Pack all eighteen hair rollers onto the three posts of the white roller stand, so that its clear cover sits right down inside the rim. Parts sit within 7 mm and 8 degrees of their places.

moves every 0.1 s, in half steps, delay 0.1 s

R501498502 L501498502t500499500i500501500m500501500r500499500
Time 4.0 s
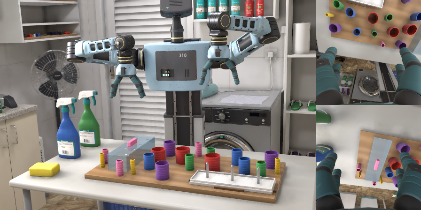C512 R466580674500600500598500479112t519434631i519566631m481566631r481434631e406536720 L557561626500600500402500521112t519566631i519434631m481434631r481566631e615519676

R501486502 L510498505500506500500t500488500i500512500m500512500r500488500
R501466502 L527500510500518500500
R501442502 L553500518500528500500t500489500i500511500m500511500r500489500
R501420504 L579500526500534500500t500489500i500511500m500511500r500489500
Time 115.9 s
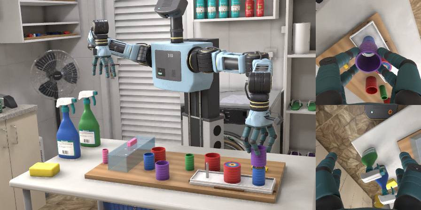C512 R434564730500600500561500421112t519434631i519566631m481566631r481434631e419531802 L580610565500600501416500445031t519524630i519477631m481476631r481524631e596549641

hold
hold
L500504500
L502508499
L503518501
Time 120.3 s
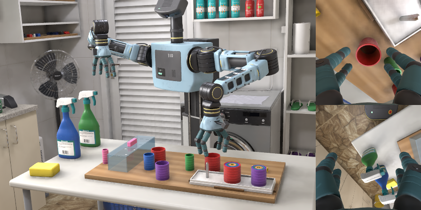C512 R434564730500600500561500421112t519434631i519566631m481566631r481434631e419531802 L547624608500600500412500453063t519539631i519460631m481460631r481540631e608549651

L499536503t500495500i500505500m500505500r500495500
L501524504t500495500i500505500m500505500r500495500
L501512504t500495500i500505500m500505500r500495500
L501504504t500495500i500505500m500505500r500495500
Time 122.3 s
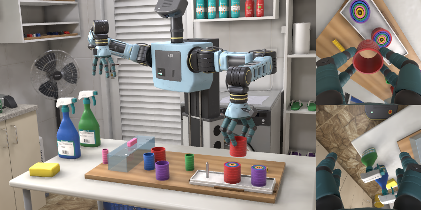C512 R434564730500600500561500421112t519434631i519566631m481566631r481434631e419531802 L568607580499600501409500458040t519527631i519471631m481471631r481528631e605548648

L573514416497504497500
L553518439497504497500
L536520462
L521514480
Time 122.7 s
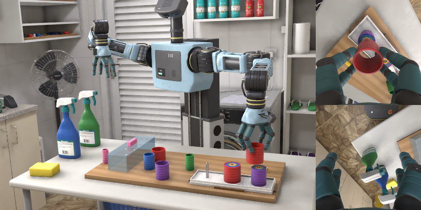C512 R434564730500600500561500421112t519434631i519566631m481566631r481434631e419531802 L578609567499600502408500460040t519527631i519471631m481471631r481528631e597549642

hold
hold
hold
hold
hold
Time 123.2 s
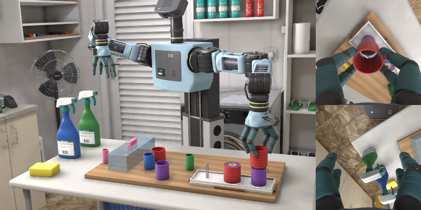C512 R434564730500600500561500421112t519434631i519566631m481566631r481434631e419531802 L580610565500600501408500460040t519527631i519471631m481471631r481528631e595550640

L501504502498502501500
L500510500
L502518499
L501526502
L501538502
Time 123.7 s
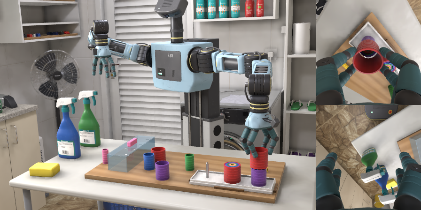C512 R434564730500600500561500421112t519434631i519566631m481566631r481434631e419531802 L580612565500600500408500461040t519527631i519471631m481471631r481528631e595550640

L499550504
L499560504
L499564504
L499554504
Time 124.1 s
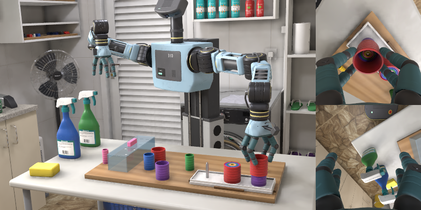C512 R434564730500600500561500421112t519434631i519566631m481566631r481434631e419531802 L580619565500600500408500461040t519527631i519471631m481471631r481528631e594551639

L499540504
L499522504
L499510504
hold
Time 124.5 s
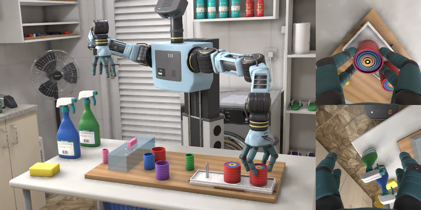C512 R434564730500600500561500421112t519434631i519566631m481566631r481434631e419531802 L580626565500600500408500461040t519527631i519471631m481471631r481528631e593552638

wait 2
L501498502t500492498i500512497m500512497r500488497
L501494502t500497499i500504499m500504499r500496499
L501484502t500501500i500499500m500499500r500501500
L501472502t500503500i500497500m500497500r500503500
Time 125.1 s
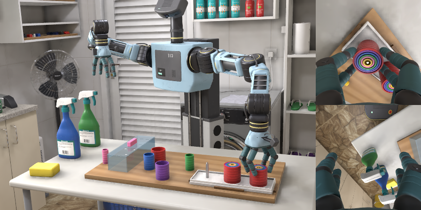C512 R434564730500600500561500421112t519434631i519566631m481566631r481434631e419531802 L580627565500600500408500461041t519528630i519471631m481470631r481529631e593552638

L499450503t500505500i500495500m500495500r500505500
L499434503t500508500i500493500m500493500r500507500
L501430504i500495500m500495500
L501438504t499504500m500498500r500503500
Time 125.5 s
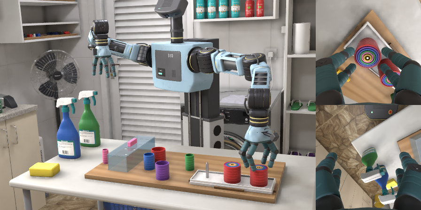C512 R434564730500600500561500421112t519434631i519566631m481566631r481434631e419531802 L580621565500600500408500461051t519533631i519466631m481466631r481533631e594551639

L501458504
Li500501500
Li500501500
hold
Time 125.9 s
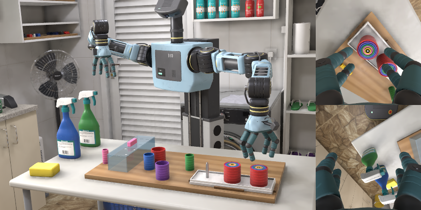C512 R434564730500600500561500421112t519434631i519566631m481566631r481434631e419531802 L580614565500600500408500461057t518537631i519463631m481463631r481536631e595550640

hold
L502494512496494495500t500494500i500506500m500506500r500494500
L504492524490490491500t500498500i500503500m500503500r500497500
L507488540484482484500t500494500i500508499m500509499r500491499e553492543
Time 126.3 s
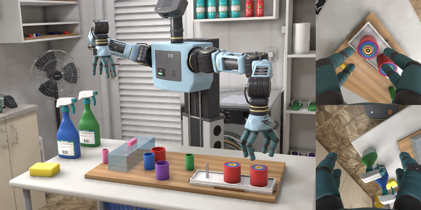C512 R434564730500600500561500421112t519434631i519566631m481566631r481434631e419531802 L580613565501600499408501460052t518534631i519466631m481466631r481534631e596550640

L510484554478476480500t500495500i500505500m500505500r500495500e564490558
L511482564473472477500i500505500m500505500r500495500e565490565
L511482568470472474500t500496500i500504500m500504500r500496500e558486563
L511484568470470474500i500504500m500504500r500496500e551488561
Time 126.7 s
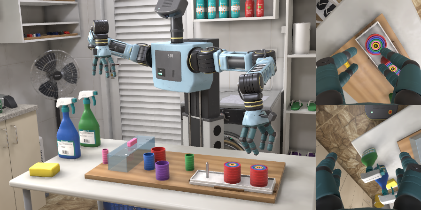C512 R434563730500600500561500421112t519434631i519566631m481566631r481434631e419531802 L582611572512598488414504449041t518529631i519472631m481472631r481528631e605548648

L511484568472470474500t500494499i500510498m500510498r500490498
L511484568472470474500t500499500i500503500m500502500r500497500
L511484568472470474500t500495499i500508498m500508498r500492498
L511484568471470472500t500501501i500496501m500496501r500504501
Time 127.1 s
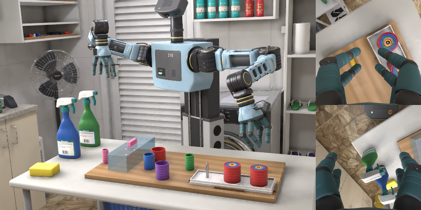C512 R434564730500600500561500421112t519434631i519566631m481566631r481434631e419530802 L584609582528593476424506435031t518525630i519478630m481478630r481522630e612546657

L509484569471470472500
L509486569471470472500
L509486569472470474500
L510488566472470474500
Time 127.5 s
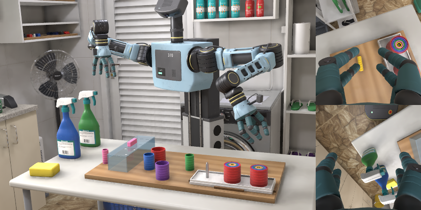C512 R434564730500600500561500421112t519434631i519566631m481566631r481434631e419530802 L586606592545583467436505423034t518526631i519475631m481475631r481525631e615544662

L509498563473470476500
L507536546481478481500
L503576528e483512468
L503598514
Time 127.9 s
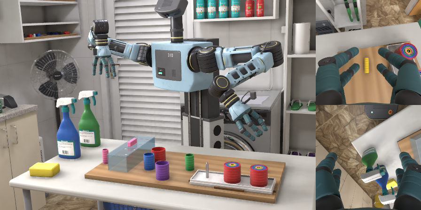C512 R434564730500600500561500421112t519434631i519566631m481566631r481434631e419530802 L588608601559572464447500415035t518526631i519475631m481474631r481525631e615542662

L502598506499498498500
L501578504
L501556504
L499534504
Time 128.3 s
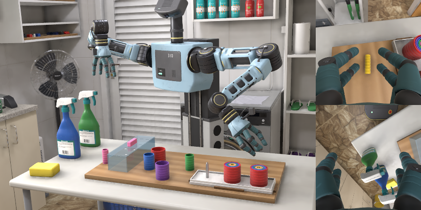C512 R434564730500600500561500421112t519434631i519566631m481566631r481434631e419531802 L588622601561571464449500414035t518526631i519475631m481474631r481525631e612544656

L499516504
hold
hold
hold
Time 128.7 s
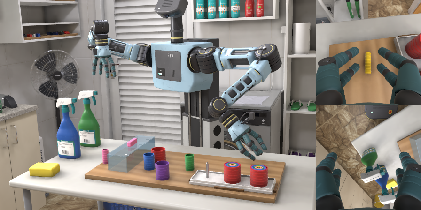C512 R434564730500600500561500421112t519434631i519566631m481566631r481434631e419531802 L588625601561571464449500414035t518526631i519475631m481474631r481525631e610545654

hold
L501514502
L501530502
L501548502
L501554502
L501550502
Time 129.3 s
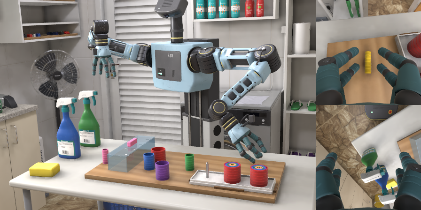C512 R434564730500600500561500421112t519434631i519566631m481566631r481434631e419531802 L588629601561571464449500414035t518526631i519475631m481474631r481525631e609546653

L501538504
L501524504
hold
hold
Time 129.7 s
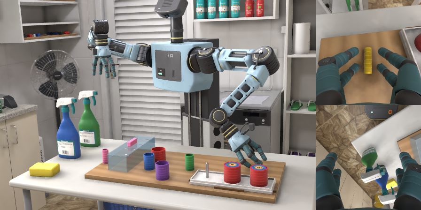C512 R434564730500600500561500421112t519434631i519566631m481566631r481434631e419531802 L588636601561571464449500414035t518526631i519475631m481474631r481525631e606547649

hold
hold
Lt500495500i500505500m500504500r500495500
hold
Lt500495500m500504500
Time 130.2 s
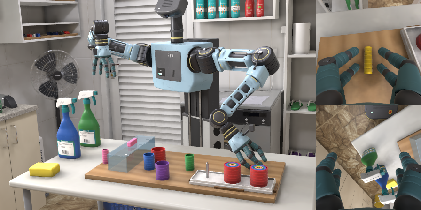C512 R434564730500600500561500421112t519434631i519566631m481566631r481434631e419531802 L588636601561571464449500414033t518525631i519475631m481475631r481525631e606548649

Lt500495500i500505500m500504500r500495500
Lt500495500i500505500m500504500r500495500
Lt500495500i500505500m500504500r500495500
Lt500495500i500505500m500504500r500495500
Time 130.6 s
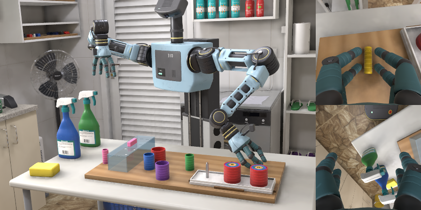C512 R434564730500600500561500421112t519434631i519566631m481566631r481434631e419531802 L588636601561571464449500414021t518518631i519481631m481480631r481519631e606548649

Lt500495500i500505500m500504500r500495500
Lt500495500i500505500m500504500r500495500
Lt500495500i500505500m500501500r500498500
Lt500495500i500505500m500499500r500501500
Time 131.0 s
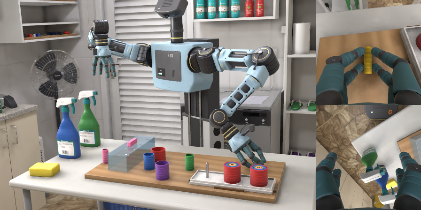C512 R434564730500600500561500421112t519434631i519566631m481566631r481434631e419531802 L588636601561571464449500414009t518512631i519487631m481483631r481514631e606548649

Lt500495500i500505500
Lt500495500i500505500
Li500505500
Lt500497499i500504499m500505499r500494499
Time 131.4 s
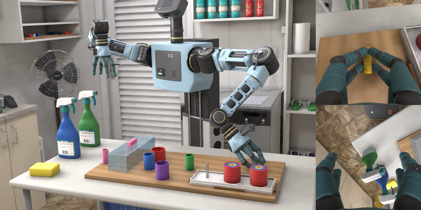C512 R434564730500600500561500421112t519434631i519566631m481566631r481434631e419531802 L588636601561571464449500414000t518506631i519492631m481482631r481515631e606548649

Lt500496498i500506497m500507498r500492498
hold
hold
hold
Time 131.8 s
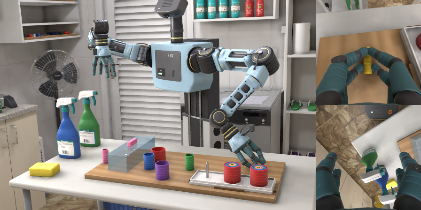C512 R434564730500600500561500421112t519434631i519566631m481566631r481434631e419531802 L588636601561571464449500414000t518505631i519493631m481483631r481513631e606548649

L499476503
L499450503
L501412502e531486540
L501386502i500505498
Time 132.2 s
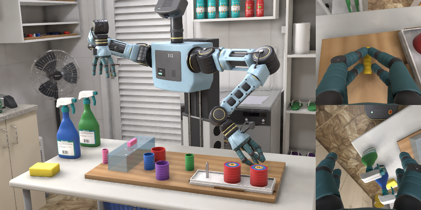C512 R434564730500600500561500421112t519434631i519566631m481566631r481434631e419531802 L588632601560571464449500414000t518505631i519493631m481483631r481513631e607547650

L499374503499498503500
L496380501498494507500t500498499i500504498
L488410496496488518500
L480446490495480527500
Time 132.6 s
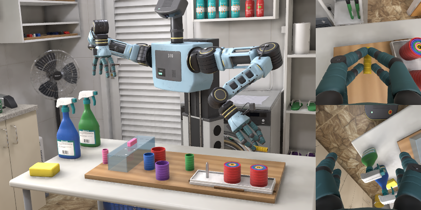C512 R434564730500600500561500421112t519434631i519566631m481566631r481434631e419531802 L588615601559572464450498413000t518505631i519493631m481483631r481513631e613544658

L472474486491474537500
L468488486491472541500e507520508
L466494486492470545500
L466496486492470545500
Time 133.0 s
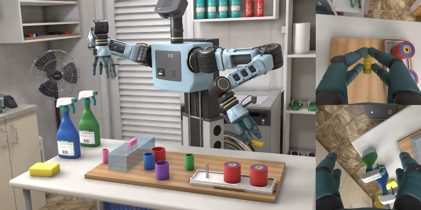C512 R434564730500600500561500421112t519434631i519566631m481566631r481434631e419531802 L583610599549581469463487408000t518505631i519493631m481483631r481513631e615544661

L466496486492470545500
L464496487490470546500
L464496487490472546500
L464498489490472546500
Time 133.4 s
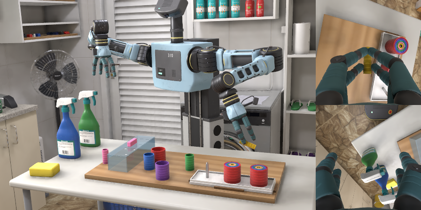C512 R434564730500600500561500421112t519434631i519566631m481566631r481434631e419530802 L577610597533590472482477404000t518505631i519493631m481483631r481513631e616547662

L464498489490472546500
L463498490490470546500
L462498488490470546500
L462498488492470545500e507522514
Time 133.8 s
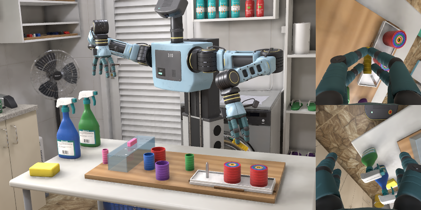C512 R434564730500600500561500421112t519434631i519566631m481566631r481434631e419530802 L571610595515595472503471404000t518505631i519493631m481483631r481513631e617549664

L462500488492472545500
L460500488490472546500i500503498
L458500489490472546500t500498498
L458500489490470546500
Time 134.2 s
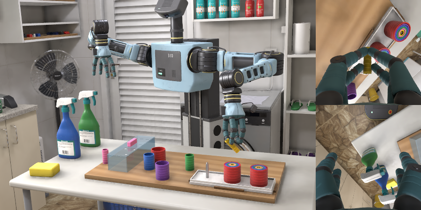C512 R434564730500600500561500421112t519434631i519566631m481566631r481434631e419531802 L565611593497595469525471408000t518505631i519492631m481483631r481513631e618552666

L458500489491470548500
L458500489491472548500
L457500487491472548500e503526516
L456500490492472545500e503528516
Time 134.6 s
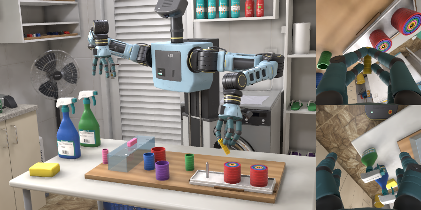C512 R434564730500600500561500421112t519434631i519566631m481566631r481434631e419531802 L558611591480591464545476414000t518505630i519492630m481483631r481513631e619554668

L454500488490472546500
L454500488490470546500
L454500488490470546500
L456500488492472545500
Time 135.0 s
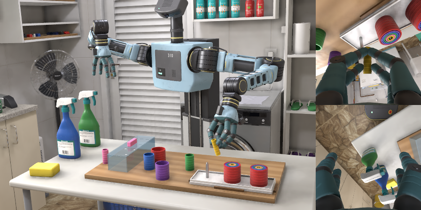C512 R434564730500600500561500421112t519434631i519566631m481566631r481434631e419530802 L550611588465583456563486423000t518505630i519492630m481483631r481513631e619558670

L459502491493474541500
L466504493493480534500
L475512496495486523500t500499500
L487520500
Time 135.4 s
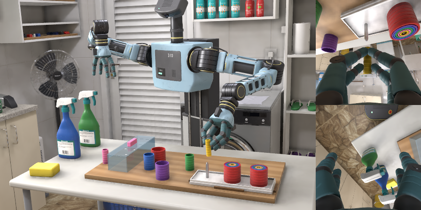C512 R434564730500600500561500421112t519434631i519566631m481566631r481434631e419530802 L544611586455573448574498433000t518506630i519492630m481483631r481513631e619562672

L494518502
L499512503t500498499
hold
hold
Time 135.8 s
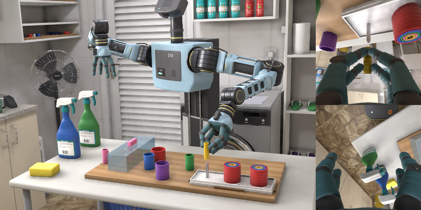C512 R434564730500600500561500421112t519434631i519566631m481566631r481434631e419530802 L543614586454571447576500435000t518506630i519493630m481483631r481513631e619563671

hold
L501500504498500501500
L503504501496500501500
L503508501495500504500e501512508
L503510501493500504500
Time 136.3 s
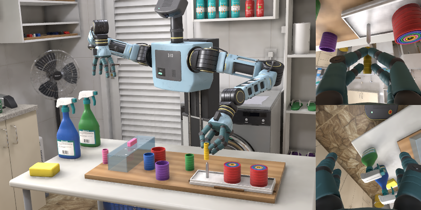C512 R434564730500600500561500421112t519434631i519566631m481566631r481434631e419530802 L543615586454570446576500435000t518506630i519493630m481483631r481513631e619563672

L503510501
L501510502
L501510502496500501500
L501514502
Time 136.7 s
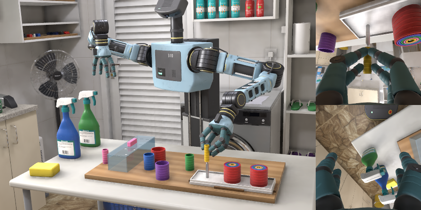C512 R434564730500600500561500421112t519434631i519566631m481566631r481434631e419531802 L543616586452568444576499435000t518506630i519493630m481483631r481513631e619564673

L501514502
L501514502
L501512502
Li500504499
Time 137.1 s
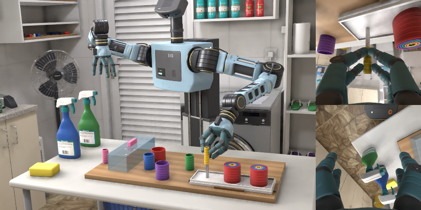C512 R434564730500600500561500421112t519434631i519566631m481566631r481434631e419531802 L543619586452567444576499435000t518506630i519493630m481483631r481513631e619565673

hold
hold
hold
L501514504
L501532502
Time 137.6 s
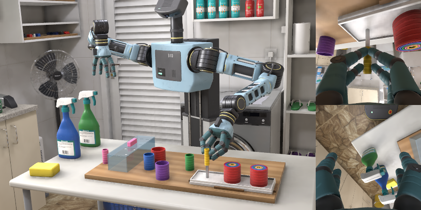C512 R434564730500600500561500421112t519434631i519566631m481566631r481434631e419531802 L543620586452567444576499435000t518506630i519493630m481483631r481513631e619565672

L501550502
L501560502
L501556504
L501544504
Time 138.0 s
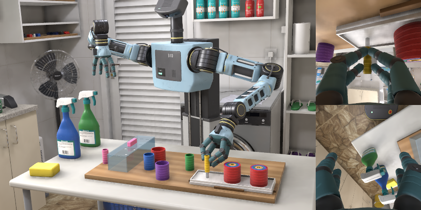C512 R434564730500600500561500421112t519434631i519566631m481566631r481434631e419531802 L543627585452567444576499434000t518506630i519493630m481483631r481513631e618566671

L501526504
hold
hold
hold
